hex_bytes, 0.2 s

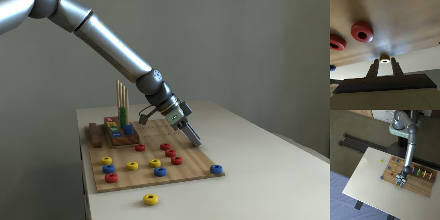R 86 344 1012, 60 80 0, 0 0 100, 35. Base. Camera 371, 0 24 97, 100 2 0

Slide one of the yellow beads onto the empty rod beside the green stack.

80B7FA812800800800AD5800800800
